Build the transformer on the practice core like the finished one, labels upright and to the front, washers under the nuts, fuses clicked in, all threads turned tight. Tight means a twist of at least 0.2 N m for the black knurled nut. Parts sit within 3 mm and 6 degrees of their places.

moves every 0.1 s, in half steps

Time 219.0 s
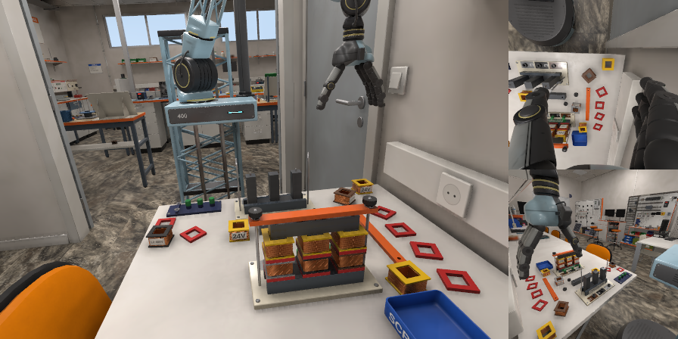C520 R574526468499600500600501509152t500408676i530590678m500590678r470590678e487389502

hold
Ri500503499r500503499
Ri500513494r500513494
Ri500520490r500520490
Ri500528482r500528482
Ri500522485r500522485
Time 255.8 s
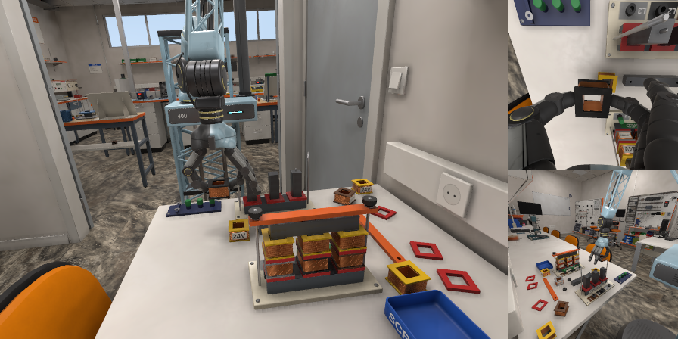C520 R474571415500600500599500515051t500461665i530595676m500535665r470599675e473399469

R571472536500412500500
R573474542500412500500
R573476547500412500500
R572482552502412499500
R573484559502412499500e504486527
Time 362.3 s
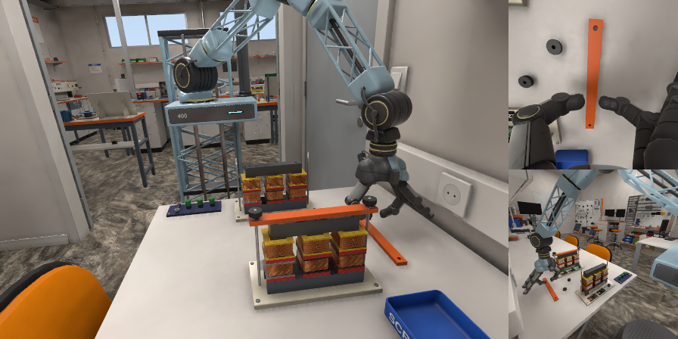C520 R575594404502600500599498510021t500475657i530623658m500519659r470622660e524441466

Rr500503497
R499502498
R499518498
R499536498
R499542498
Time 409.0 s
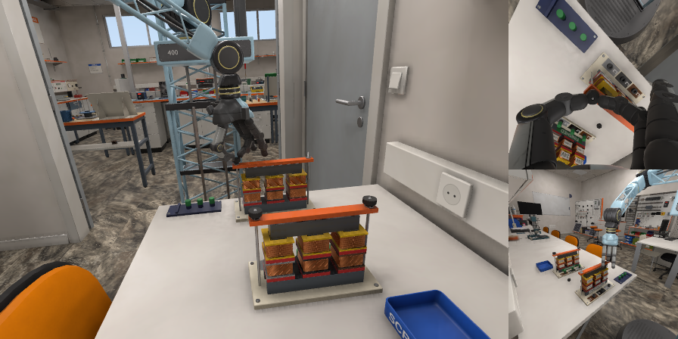C520 R483560441502600502569497573015t500479658i530608670m500518661r470595676e390423424

R498500501498492501500t500499500m500501500
R498500501500480500500
R500500500500462500500
R500500500499440498500t500498500m500502500
R502500499500422500500t500497500m500503500e525470495
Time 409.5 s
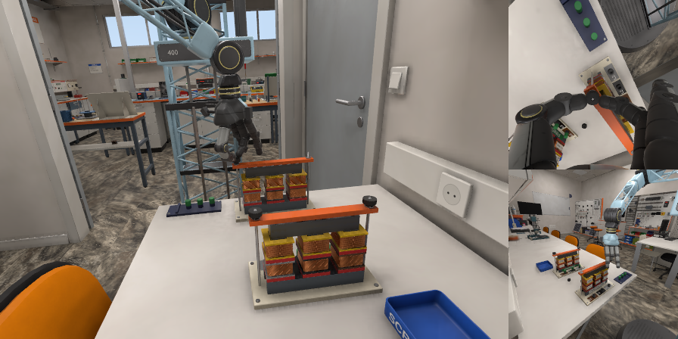C520 R483560441501600502540498592018t500478658i530608670m500519661r470595676e393419424

R500500500500414500500t500494500i500504497m500507500r500507497
R500500500500414500500t500496500i500508495m500505499r500518490
R501500502500414500500i500506495r500520489
R500500500500414500500i500512491r500518488
R500500500500414500500i500511491r500514490e535470498
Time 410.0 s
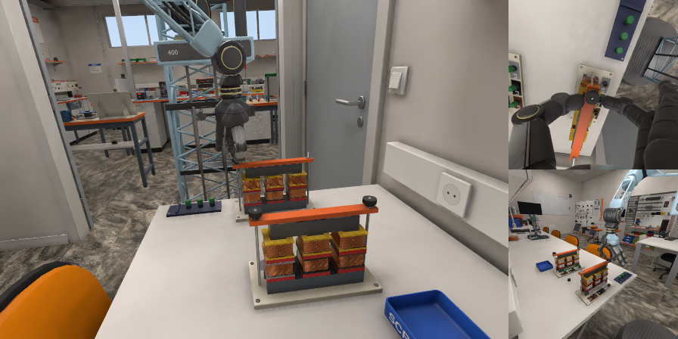C520 R482560441499600502462498593028t500473658i530617663m500524660r470616664e403410422

R498500501500412500500i500510492r500510492
R498498501500412500500e536472499
R499498498501412502500
R499500498501410502500r500501499
R500500500500410500500r500501499e537474501
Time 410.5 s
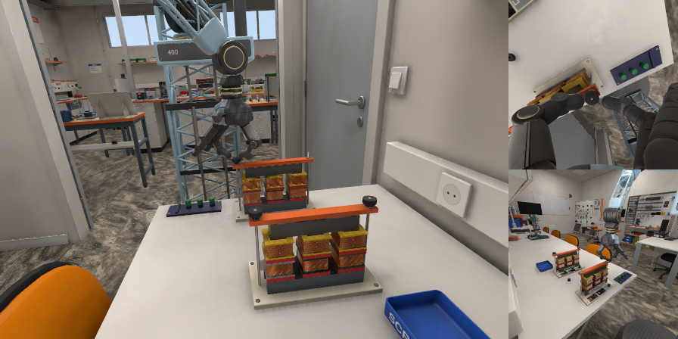C520 R482560441498600501406498535028t500473658i530625657m500524660r470624658e413401422

R500500500500410500500
R499500498500410500500
R500500500500408500500r500502498e539472504
R502498499500406500500
R500498500500406500500
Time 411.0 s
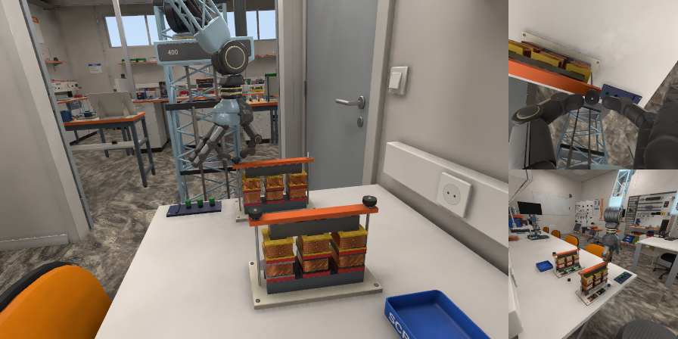C520 R482560441498600498412498452028t500473658i530625657m500524660r470623659e423394423

R500500500500408500500e545472508
R501500502500406500500
R500500500500404500500e551472511
R500498500498402501500r500503497
R502500499498402501500e562470513
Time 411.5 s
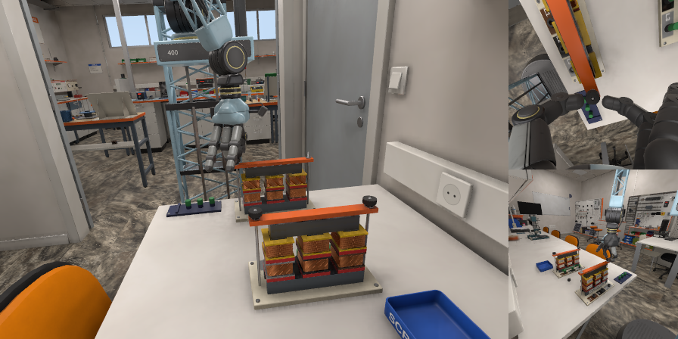C520 R482560441500600497482497402028t500473658i530625657m500524660r470623659e437386426

R502500499500400500500e567470517
R502500499501394502500e574470519
R500498500498388501500
R501498502498384501500
R501500502500382500500
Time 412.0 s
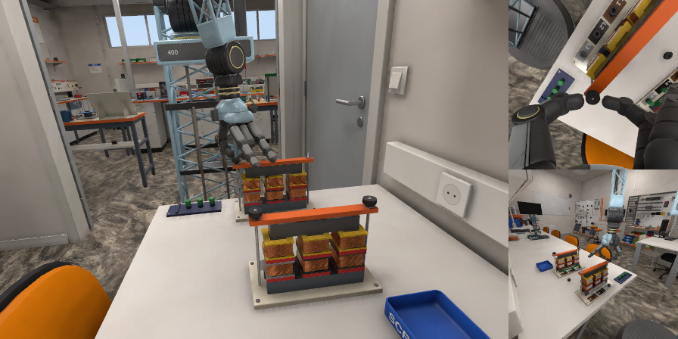C520 R483560441503600498575497434028t500473658i530625657m500524660r470622659e455379431

R503500501500384500500
R500500500498384501500
R498500501498384501500
R498500501499384503500
R500500500499384503500
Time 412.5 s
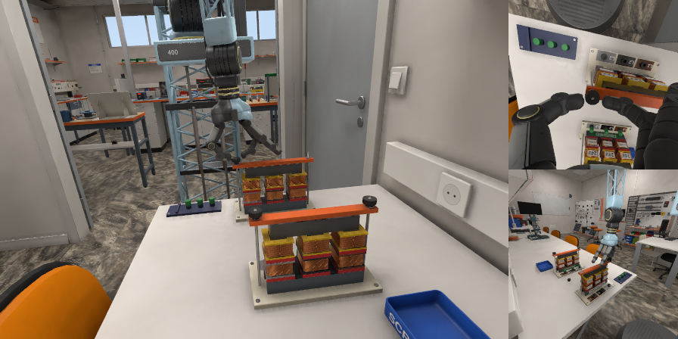C520 R483560441503600501593497536028t500473658i530625657m500524660r470622659e471376437

R501500502498384501500
R498500501498384501500
R498500501500384500500
R500500500500384500500
R500500500498388501500
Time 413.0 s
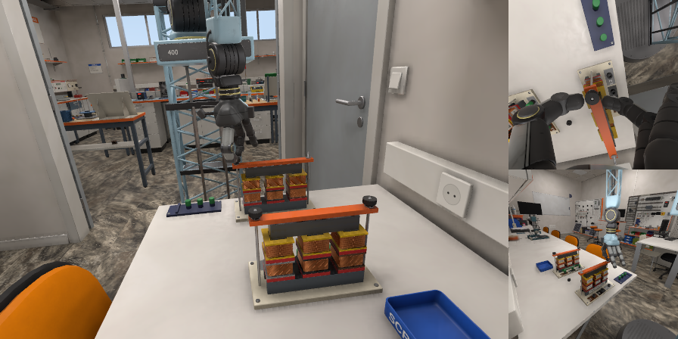C520 R482560441501600503512497599028t500473658i530625657m500524660r470622659e480375440

R500500500498424501500e518500509
R503500501500470500500
R499500498500496500500
hold
Rt500501500m500499500r500502498
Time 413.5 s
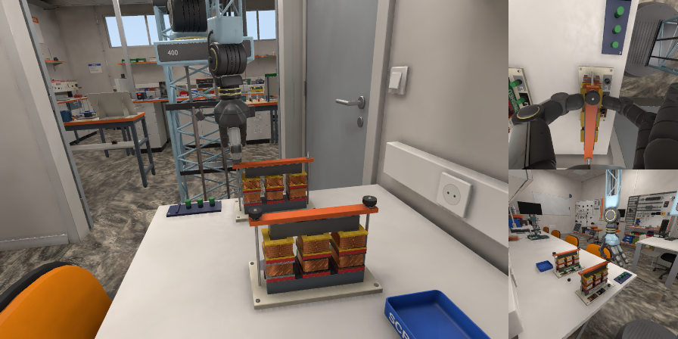C520 R482560441500600503488498599028t500473658i530625657m500524660r470622659e481375441

R501500502500502500500t500505500m500495500
R500500500500506500500t500508500m500492500
R500500500500520500500
R500498500500538500500t500501499i500499500m500497499r500502498
R500498500500568500500t500501498i500497503m500497497r500500499
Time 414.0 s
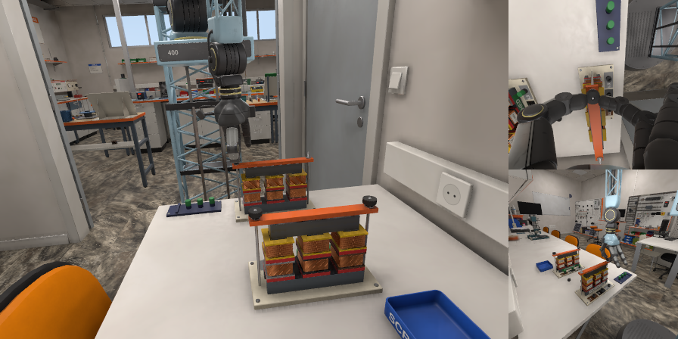C520 R482560441500600502509498600017t500478658i530623658m500518660r470621660e481375441

R498500501500598500500t500503498i500496504m500496498r500499501
R498500501502614499500i500492506m500495498r500498502
R498500501502616499500t500505498i500494505r500498501
R498500501502616499500i500495504m500493497r500497502
R498500501500618500500t500506497r500496503
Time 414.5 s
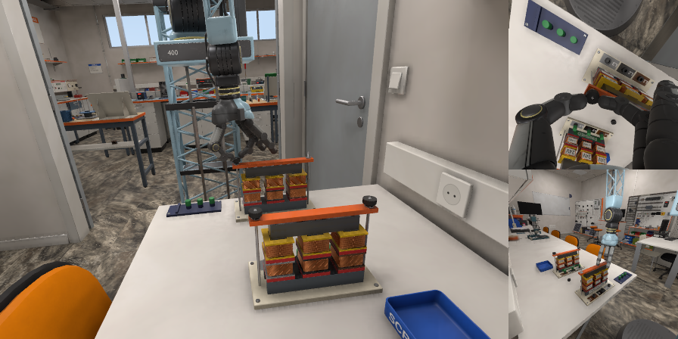C520 R483560441503600501591497542017t500478658i530613667m500518660r470616664e475375438

R498500501500618500500t500507497i500499500m500491496r500492505
R498500501502618499500i500499501r500492505
R498500501502616499500t500508496i500499501m500490495r500493505
R499500503500616500500i500500499m500489495r500492505
R499500503500616500500t500508496i500499500m500488494r500492505e431514474
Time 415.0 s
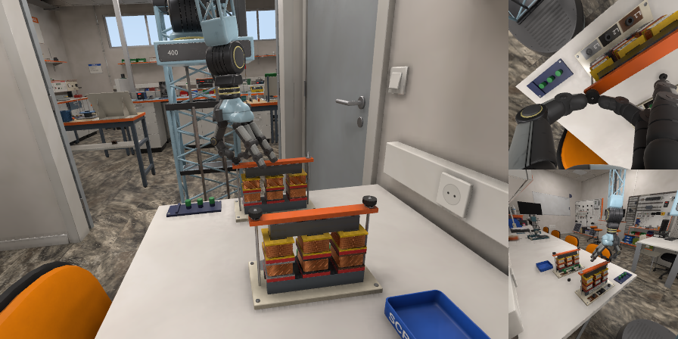C520 R482560441501600498579498439017t500478658i530609669m500518660r470605672e466376435

R499500503501616497500i500498501r500495503
R501500502501616497500i500492504r500496502
R501500502500614500500
R501500502500608500500i500493504e421530477
R500500500499604498500i500493504r500497501
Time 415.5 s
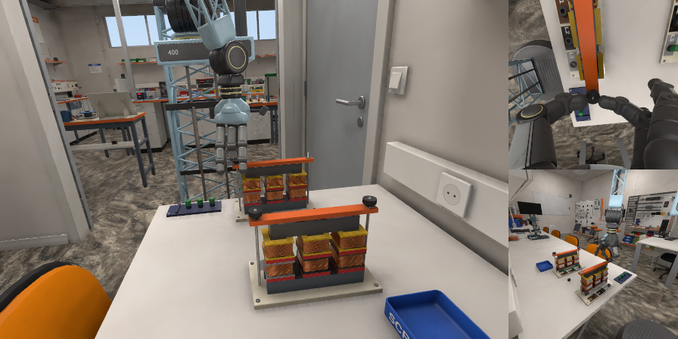C520 R482560441499600497487497401017t500479658i530601673m500518660r470599674e445383428

R500500500501600497500i500493503
R500500500501598497500i500496502r500497501e435530487
R500500500500598500500i500497501r500497501
R500498500500596500500e444532490
R500500500500594500500
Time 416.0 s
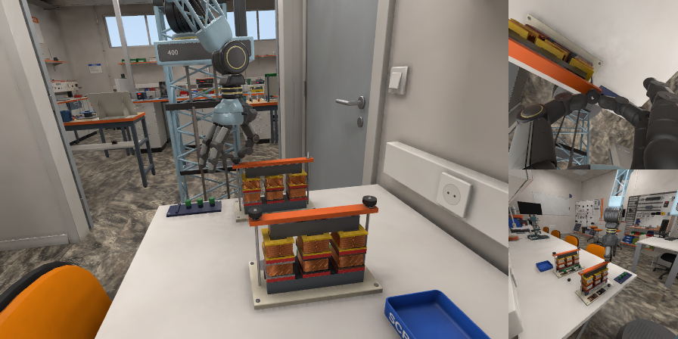C520 R482560441498600499414497449016t500478658i530595676m500518660r470595676e429391424

R500500500499594498500
R500500500499594498500e452530494
R500500500500592500500
R498500501500592500500e453530496
R498498501500592500500
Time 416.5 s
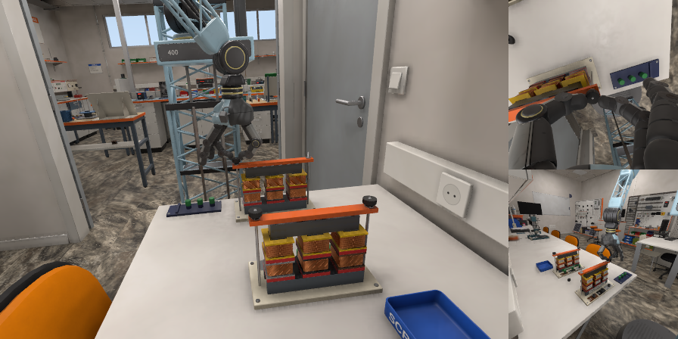C520 R482560441498600500405498533016t500478659i530595676m500518660r470595676e417399422

R498498501500590500500
R498500501500590500500e458530500
R498500501500590500500
R498498501500588500500
R498500501500588500500e460530501
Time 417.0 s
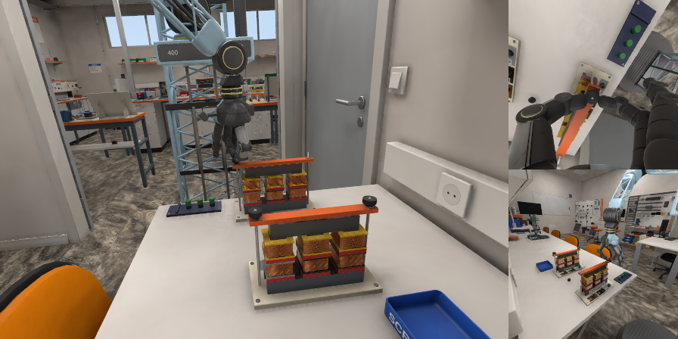C520 R483560441499600502460498592016t500478659i530595676m500518660r470595676e407407422

R498500501500588500500
R498500501502586499500e459532504
R498500501500586500500
R498500501500586500500e460536506
R499500503500584500500
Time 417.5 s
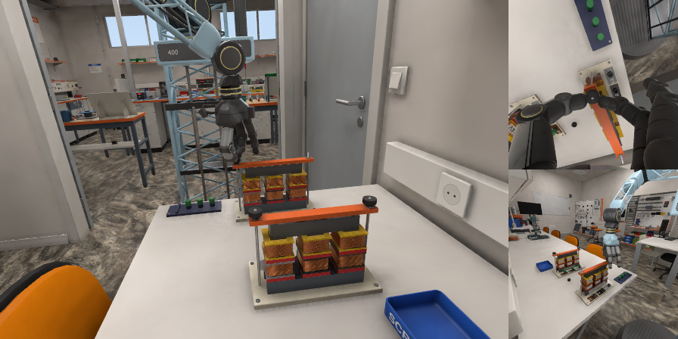C520 R483560441501600502538497592016t500478659i530595676m500518660r470595676e397416423

R499498503499584498500
R499498503500562500500e470530506
R498498504500528500500
hold
hold
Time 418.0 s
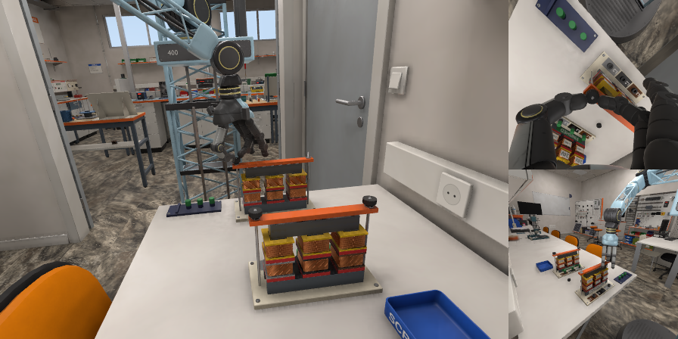C520 R483560441502600501569498573016t500478659i530595676m500518660r470595676e391422424

R498500504500496500500t500506496m500492496
R498500504500492500500t500502499m500498499
R498498504500476500500t500499500m500501500
R498498504500458500500
R499500503500436500500t500498500m500502500
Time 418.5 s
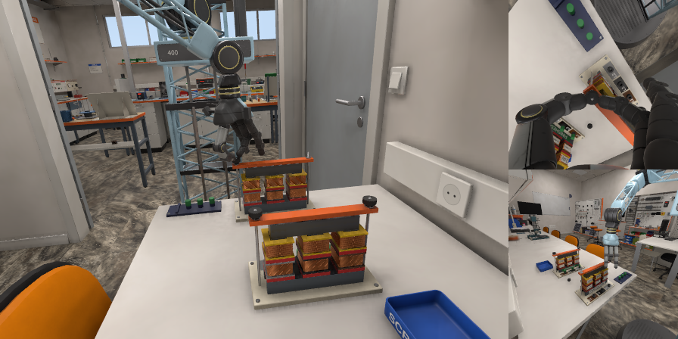C520 R483560442502600502551498586018t500477659i530595676m500518660r470595676e392419424

R500500500500420500500t500497500i500510495m500504500r500510495
R502500499500414500500t500495500i500512494m500506500r500512494
R500500500500412500500t500496499i500517490r500519489e535468495
R498500501500412500500t500498499i500516490r500518488
R499500498500414500500i500515489r500515489
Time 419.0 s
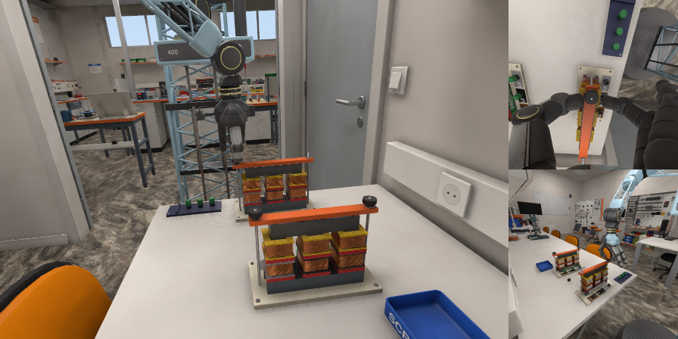C520 R482560441500600502474498596028t500473658i530614666m500524660r470615664e402410422

R500500500500414500500i500512491r500511492e538470498
R500498500500412500500i500508493r500507495
R497498499500412500500i500505496e534472501
R500500500500412500500r500501499
R500500500498410501500
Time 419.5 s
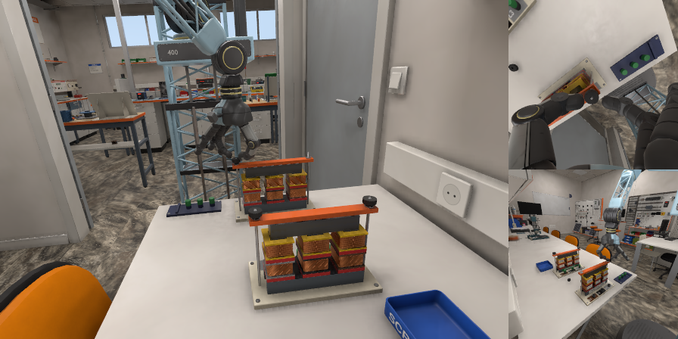C520 R482560441498600501412498547028t500473658i530624657m500524660r470624658e412402422

R502500499500410500500e540472502
R499498498500410500500
R497500499500410500500
R500500500500408500500e542472505
R502500499499406503500
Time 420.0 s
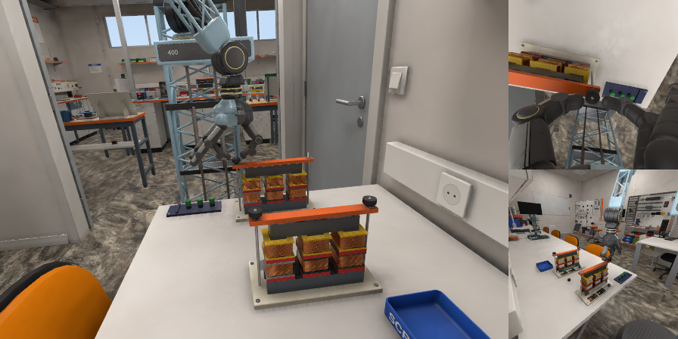C520 R482561441498600499406498465028t500473658i530624657m500524660r470624657e423394423

R500498500498404501500
R500498500500404500500e547470509
R500500500500404500500
R499500498500402500500
R500500500500400500500e559470515
